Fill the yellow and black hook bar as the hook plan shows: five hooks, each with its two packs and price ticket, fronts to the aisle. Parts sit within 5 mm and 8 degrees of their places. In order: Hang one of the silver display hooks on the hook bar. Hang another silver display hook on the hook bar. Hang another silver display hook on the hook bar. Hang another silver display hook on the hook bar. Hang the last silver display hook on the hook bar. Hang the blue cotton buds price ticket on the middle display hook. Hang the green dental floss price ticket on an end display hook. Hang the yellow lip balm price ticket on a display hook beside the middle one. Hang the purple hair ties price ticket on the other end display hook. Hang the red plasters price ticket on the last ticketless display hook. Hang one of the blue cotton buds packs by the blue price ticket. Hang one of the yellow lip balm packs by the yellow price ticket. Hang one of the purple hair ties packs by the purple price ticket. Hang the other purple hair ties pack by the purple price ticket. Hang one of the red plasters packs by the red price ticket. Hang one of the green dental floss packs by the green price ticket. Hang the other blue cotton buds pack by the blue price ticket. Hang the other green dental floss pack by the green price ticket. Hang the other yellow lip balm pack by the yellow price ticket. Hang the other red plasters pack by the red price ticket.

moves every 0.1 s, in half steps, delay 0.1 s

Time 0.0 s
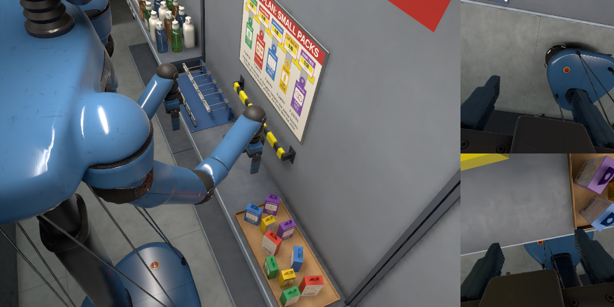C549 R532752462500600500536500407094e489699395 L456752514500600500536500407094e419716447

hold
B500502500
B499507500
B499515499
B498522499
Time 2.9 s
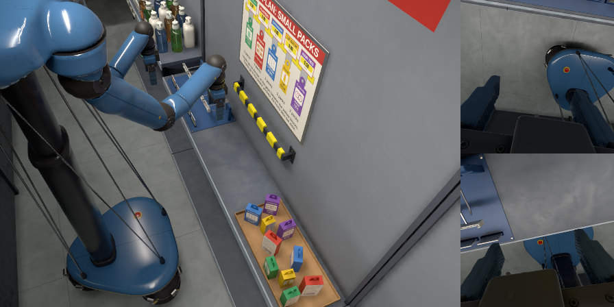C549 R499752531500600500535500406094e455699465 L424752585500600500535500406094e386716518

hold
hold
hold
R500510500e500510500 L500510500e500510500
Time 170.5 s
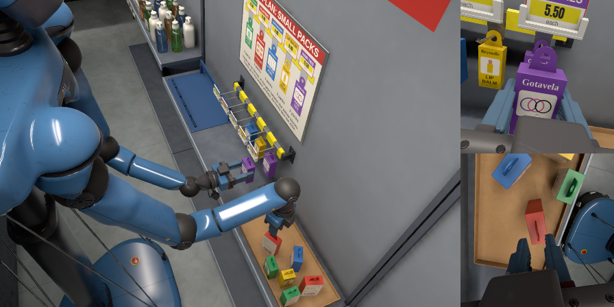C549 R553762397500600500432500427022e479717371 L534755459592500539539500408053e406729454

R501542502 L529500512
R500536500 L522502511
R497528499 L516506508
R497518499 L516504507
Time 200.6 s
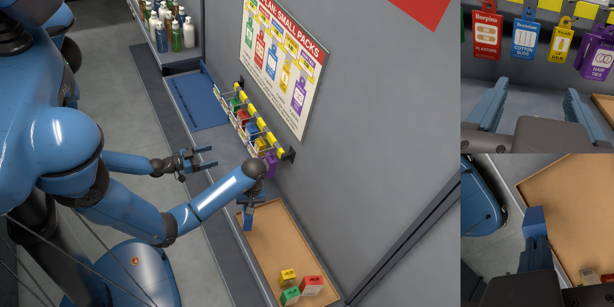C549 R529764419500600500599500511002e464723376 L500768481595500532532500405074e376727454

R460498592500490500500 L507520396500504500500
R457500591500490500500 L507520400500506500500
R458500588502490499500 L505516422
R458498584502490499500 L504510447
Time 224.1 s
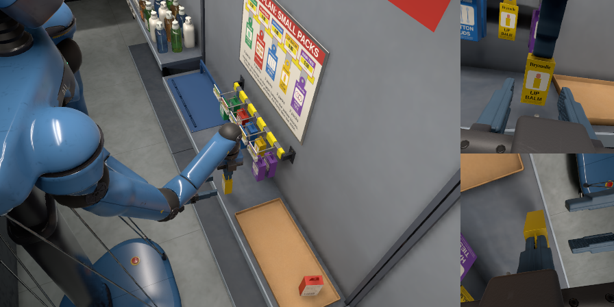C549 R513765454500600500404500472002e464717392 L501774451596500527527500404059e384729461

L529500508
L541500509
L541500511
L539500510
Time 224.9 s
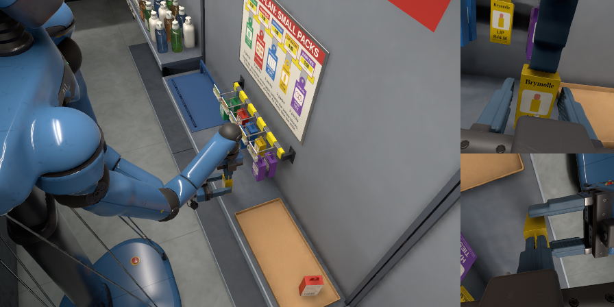C549 R513765454500600500404500472002e464717392 L515774455596500527527500404059e394730457

hold
L499500498500500500478
hold
hold
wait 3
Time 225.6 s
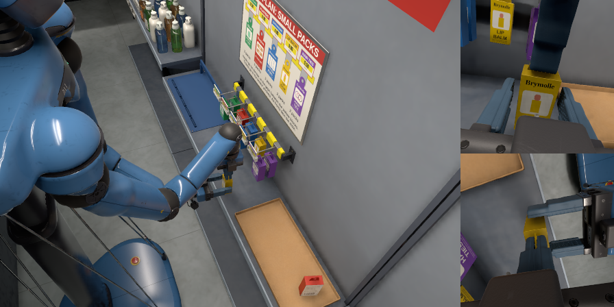C549 R513765454500600500404500472002e464717392 L515774455596500528528500404059e394730457

hold
hold
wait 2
R500500500500500500520 L500500500500500500495
hold
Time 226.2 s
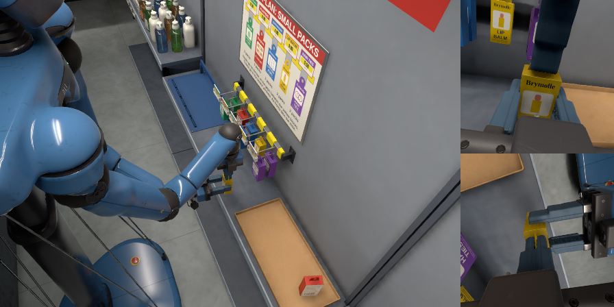C549 R513765454500600500404500472002e464717392 L515774455596500528528500404041e394730457

hold
hold
hold
hold
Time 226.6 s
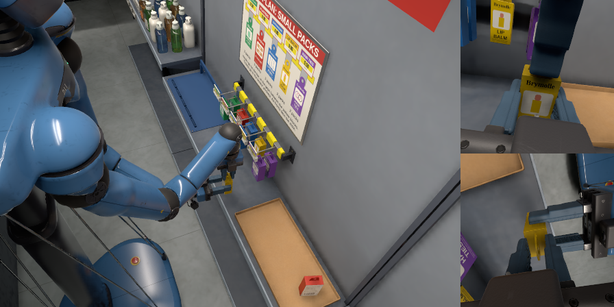C549 R513765454500600500404500472022e464717392 L515774455596500528528500404041e394730457

hold
R500492496
R504480490
R512468476
R519458462 L500498500
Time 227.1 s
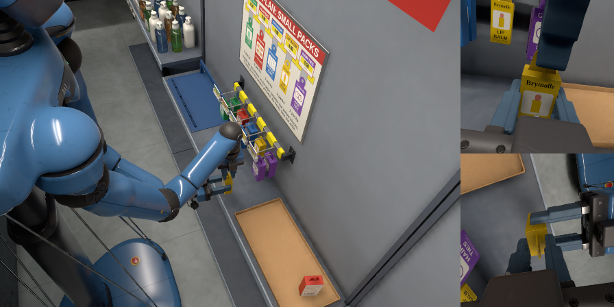C549 R514762453500600500404500472022e464718392 L515774455596500528528500404041e394730457

R534466445501490497500 L503488507500498500500
R550484432501476497500 L508476520500496500500
R559496422501468497500 L518456540499492498500
R566500417499466498500 L526436559499486498500
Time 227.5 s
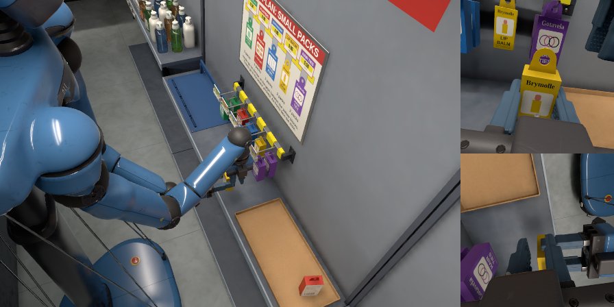C549 R522756439501600501408502461022e466719387 L516770458596500530530500404041e393730457

R565504415498466501500 L526432569500486500500
R565502415498466501500 L522442571500488500500
R563502416497466499500 L517460558
R563502416498466501500 L510480541
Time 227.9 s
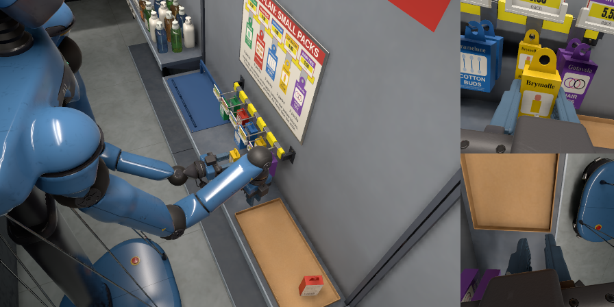C549 R537756420501600501421502438022e470720379 L522757473592500538538499408041e392730457

R563502416498464501500 L503494523
R566502417498464501500 L500498506
R566502417498466501500 L500498500500498500500
R563502416499466498500
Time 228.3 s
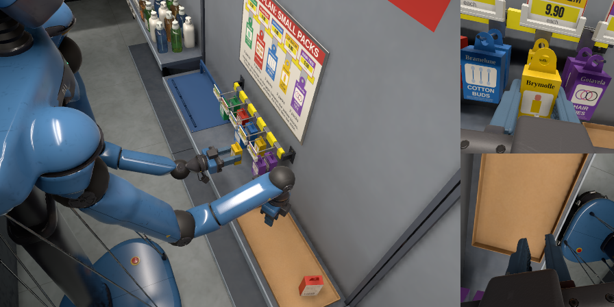C549 R551757402500600500441500419022e478718374 L523755477592500538538499408041e393730456

R565502415499466498500
R564500418499466498500
R564500418499466498500
R563502416500466500500
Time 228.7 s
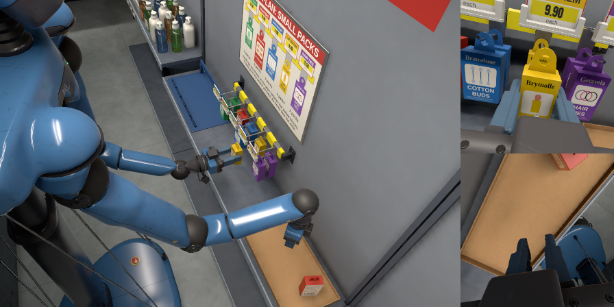C549 R565758383500600501464501407022e487713368 L523755477592500539539499408041e393730456

R563502416500466500500
R564500418499466498500
R551500434499466498500
R534500456499466498500
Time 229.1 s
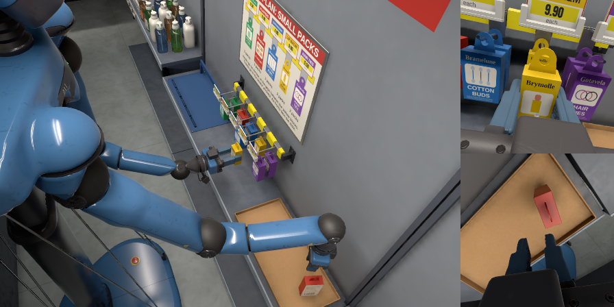C549 R579758364500600501490501401022e498705360 L523755477592500539539499408041e393730456

R519500477499476498500
R506498493
hold
hold
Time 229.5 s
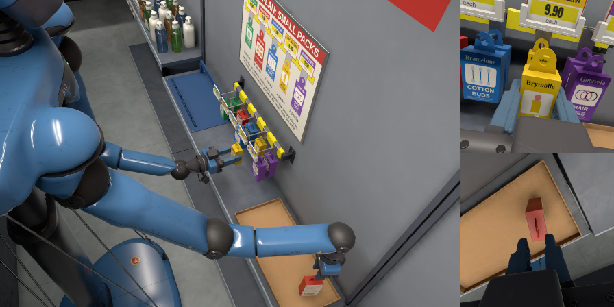C549 R582758360500600501504501400022e502701358 L523755477592500539539499408041e393730456

R500510500498498501500 L508498503
R500522500 L518498508
R500534500 L529498514
R500542500500498500500 L535498516501500502500
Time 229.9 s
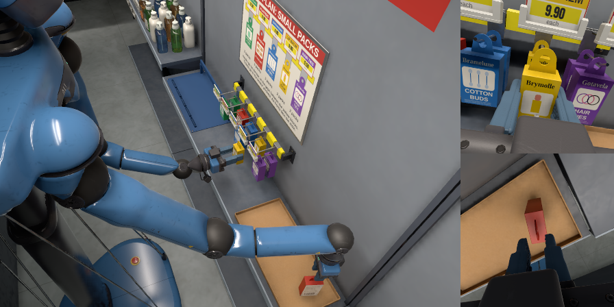C549 R582762360500600500505500400022e503700358 L526755478592500539539499408041e395730456

R500542500 L529498514
R500538500 L523502510
R500528500 L518504508
R500516500 L516504507
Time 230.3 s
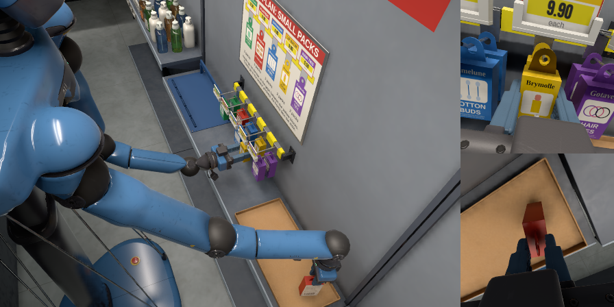C549 R582771360500600500505500400022e504699358 L532755481592500539539500408041e402729456

R500506500 L514504507
L514504507
L510504504
L505504502
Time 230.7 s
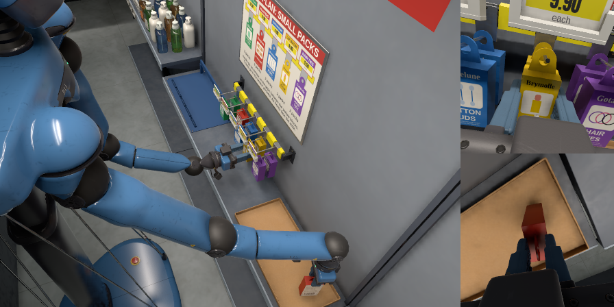C549 R583772360500600500505500400022e504699358 L535756482592500539539500408041e406729457

hold
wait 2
R500500500500500500478 L499500498500500500510
hold
hold
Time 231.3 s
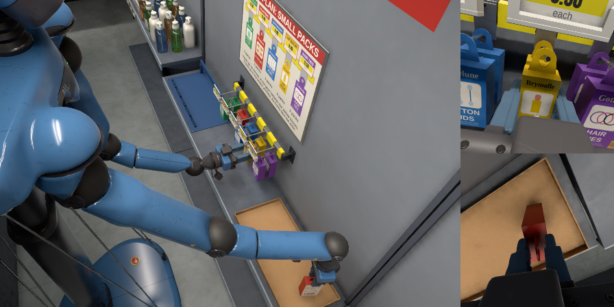C549 R583773360500600500505500400022e504699358 L536757482592500539539500408041e407729457

hold
hold
hold
R498494501 L495498498
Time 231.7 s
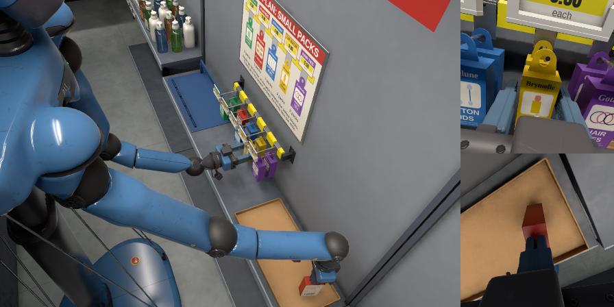C549 R583773360500600500505500400002e504699358 L536757482592500539539500408051e407729457

R498486501 L485500495
R499476503 L466500486
R495462504 L445500475
R483460518500492500500 L432508461501502497523
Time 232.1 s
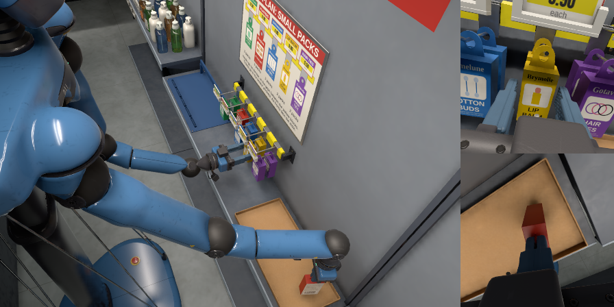C549 R582769360500600500505500400002e503700358 L531757480592501539539500408051e403729456

R470472538500478500500 L427520448501506497500
R460488555500468500500 L430532438500508500500
R453496564500464500500 L435544429500510500500
R448500569500464500500 L441548424500510500500
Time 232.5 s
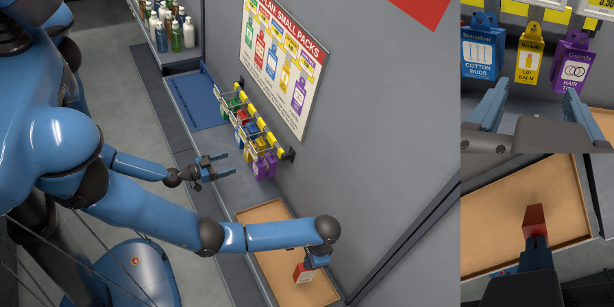C549 R575764370500600500523500403002e497706361 L515763468594500535535500406074e389729457

R448502569500464500500 L441548424500510500500
R448502569501464502500 L450542436500510500500
R448500569501464502500 L464530454500508500500
R448500569500464500500 L481518473
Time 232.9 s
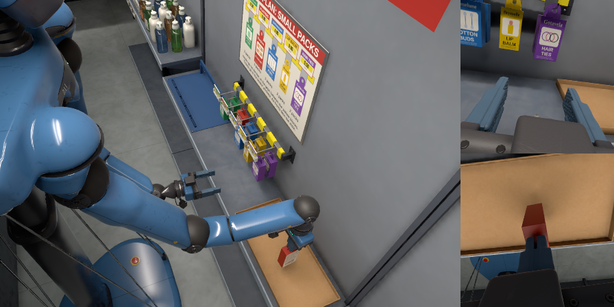C549 R564764385500600500550500413002e487713367 L503772453596500528528500404074e384729461

R450502568500466500500 L494506490
R448502569501466502500
R448500569501464502500 L500500500
R448502569500464500500
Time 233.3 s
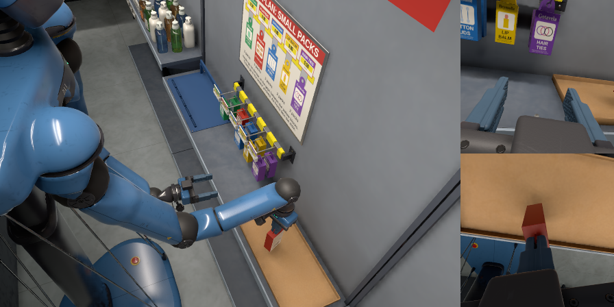C549 R553764401500600500571500430002e479717372 L501774451596500527527500404074e384729461

R450500568500464500500
R447500567500464500500
R448500569500466500500
R448502569501466502500
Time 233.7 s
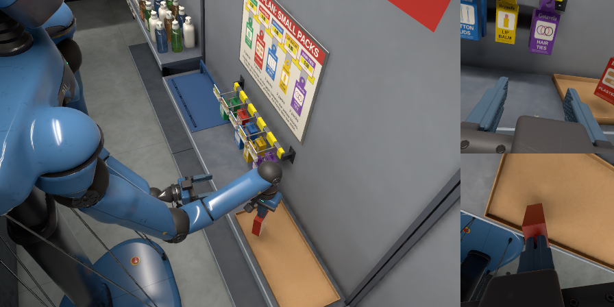C549 R541764416501600499588499452002e473719377 L501774451596500527527500404074e384729461

R450500568501464502500
R450500568500464500500
R448500569500464500500
R447500567501464502500
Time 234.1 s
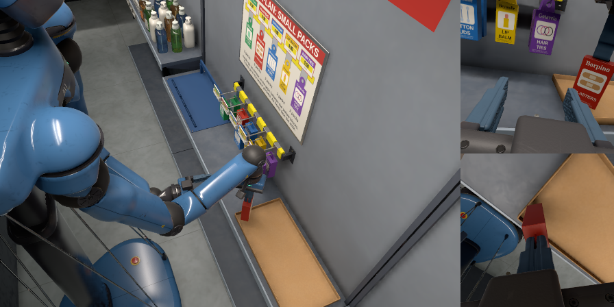C549 R530765431501600499597499478002e469720382 L501774451596500527527500404074e384729461

R448500569501466502500
R450500568500466500500
R451500565502464499500
R458500556502464499500
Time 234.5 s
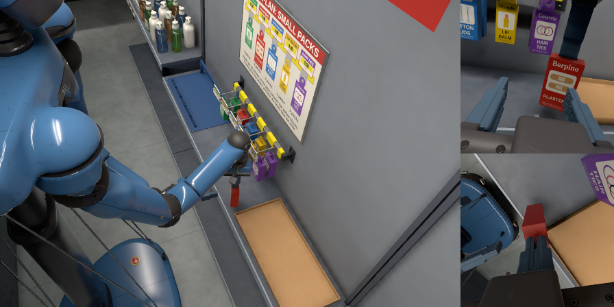C549 R519765447500600499600500505002e466719388 L501774451596500527527500404074e384729461

R468500539500464500500
R483500522501474502500
R495498509501488502500
hold
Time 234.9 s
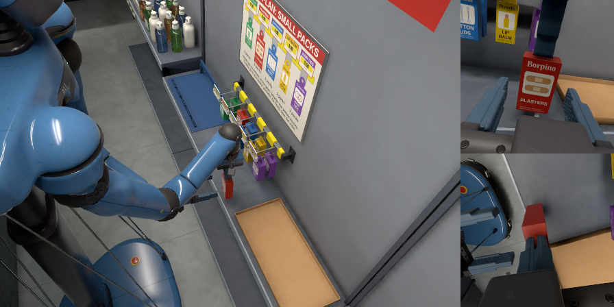C549 R513765454500600500596500527002e464717392 L501774451596500527527500404074e384729461

hold
L510498503
L521498504
L533500508
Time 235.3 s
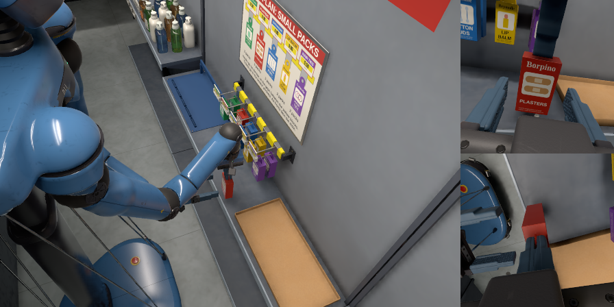C549 R513765454500600500596500528002e464717392 L502774452596500527527500404074e384729461

L543500511
L543500511
L539500510
L527500508
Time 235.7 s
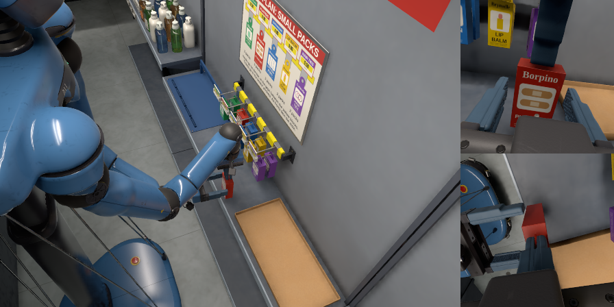C549 R513765454500600500596500528002e464717392 L512774454596500527527500404074e390729458

L517500506
L508498503
hold
hold
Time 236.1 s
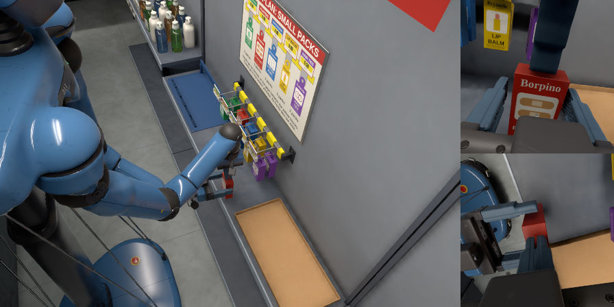C549 R513765454500600500596500528002e464717392 L515774455596500527527500404074e394730457

L500500500500500500479
hold
hold
hold
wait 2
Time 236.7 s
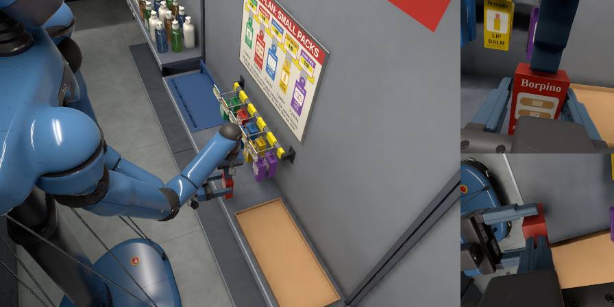C549 R513765454500600500596500528002e464717392 L515774455596500527527500404059e394730457

R499500498500500500520
hold
L500500500500500500495
R500500500
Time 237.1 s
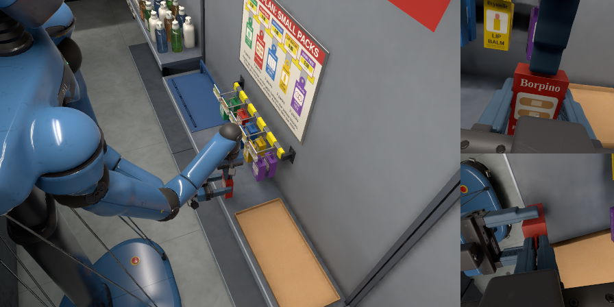C549 R513765454500600500596500528014e464717392 L515774455596500527527500404057e394730457

hold
hold
R500498500
R502488495
R505476485
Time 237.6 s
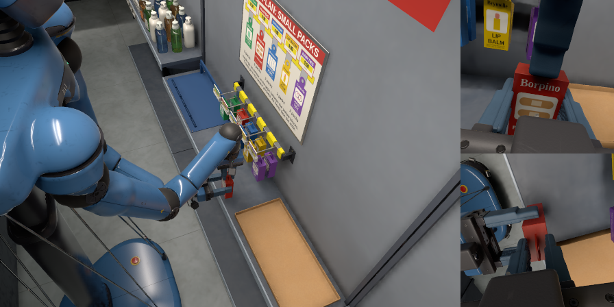C549 R513765454500600500596500528022e464717392 L515774455596500527527500404056e394730457

R511464469
R517458452501500497500 L499498503
R523470430505500496500 L495494515500498500500
R529488411506500493540 L492488533
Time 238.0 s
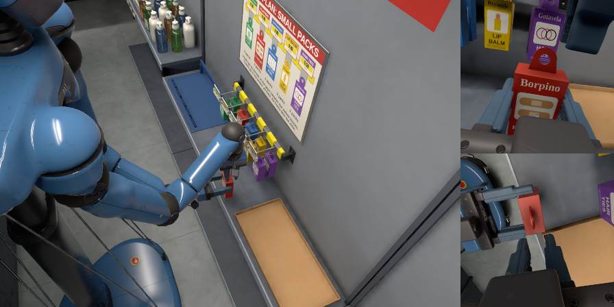C549 R516757446501600501596498528022e464719389 L515774456596500527527500404056e394730457

R531496401505500491540 L489478563500496500500
R532498398505500491540 L484470588499494498500
R532500398503500492540 L480466599501492497500
R530500404500500494540 L480466601502492499500
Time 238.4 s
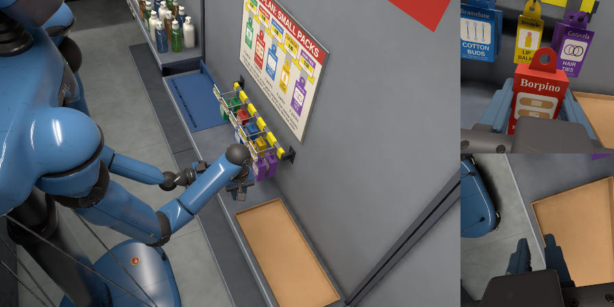C549 R523756424507600506596491527027e460724376 L512769471595500530530500405056e388729457

R524500426498500496540 L482468600500492500500
R517500450497500499540 L481468598
R507500475498500501532 L484470593499494498500
R502500495 L483474587500492500500
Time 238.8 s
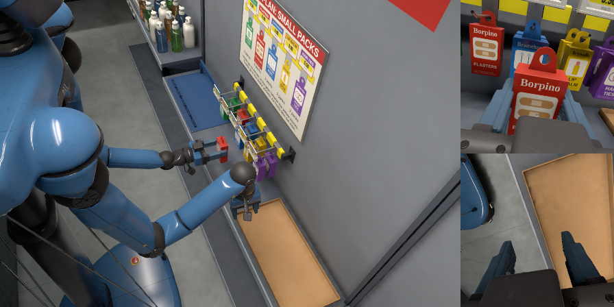C549 R527756409509599506596490528067e457726369 L509761493594500534534500406056e383729453

R500500500 L485476581500494500500
L490478577500496500500
L495482569
L499488552500498500500
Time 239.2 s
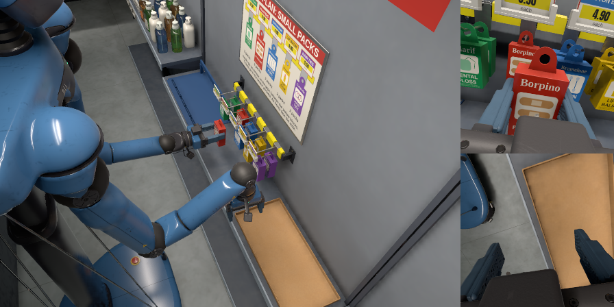C549 R527756409509599505596490528094e457726369 L506756510593500538538500407056e386729451

L502494532
hold
hold
hold
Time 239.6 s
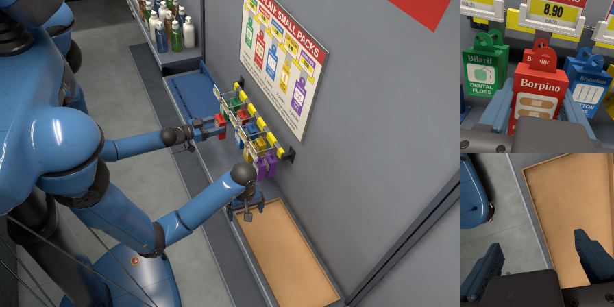C549 R527756409509599505596490528094e457726369 L507755516592500539539500408056e389729452

hold
L500500500
hold
L506498504
L514496507
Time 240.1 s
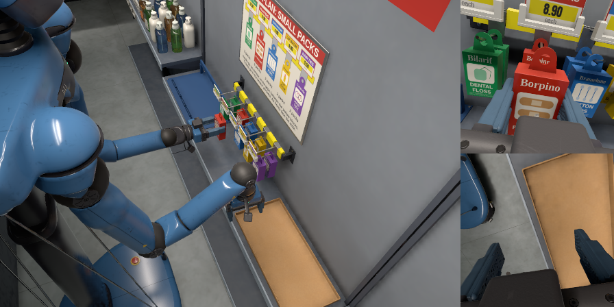C549 R527756409509599505596490528094e457726369 L507755516592500538538500408056e389729452

L524498512
L534498514498500501500
L533498512
L526502511
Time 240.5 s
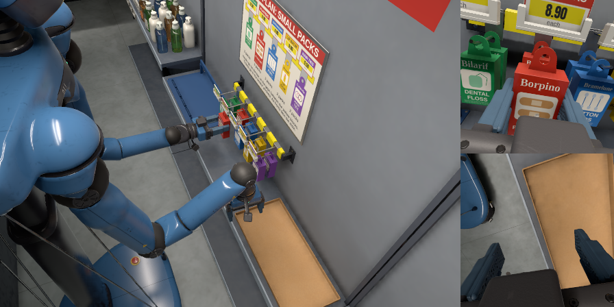C549 R527756409509599505596490528094e457726369 L512755519592500538538500408056e394730455

L519504510
L516504508
L516504507
L516504507
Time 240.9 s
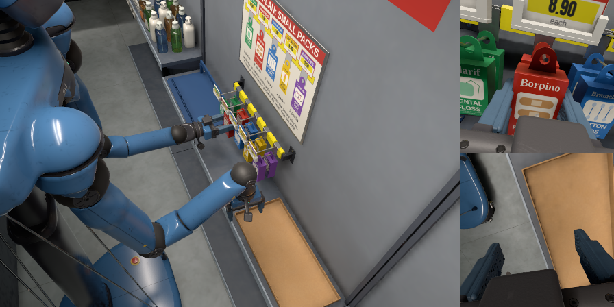C549 R527756409509599505596490528094e457726369 L517756521592501538538499408056e398730458

L510506504
L507504501
hold
L500500500
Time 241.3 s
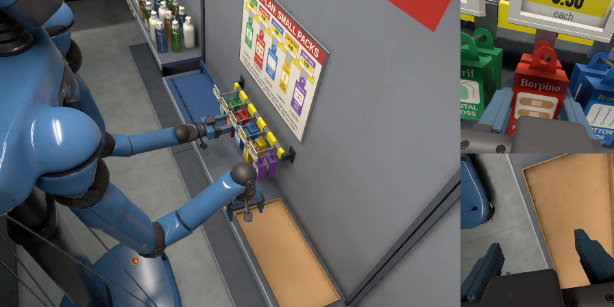C549 R527756409509599505596490528094e457726369 L519757522592501539539500408056e401729460

hold
hold
L500500500500498500511
hold
hold
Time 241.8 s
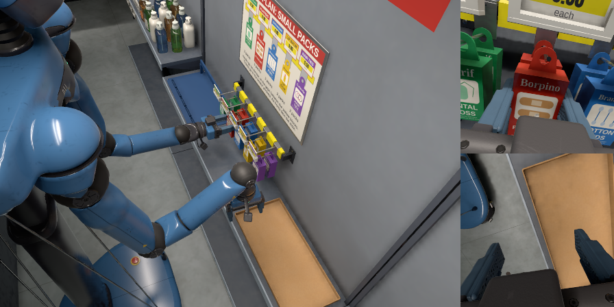C549 R527756409509599505596490528094e457726369 L519757522592501539539500408056e401729460

hold
hold
hold
hold
L495498498
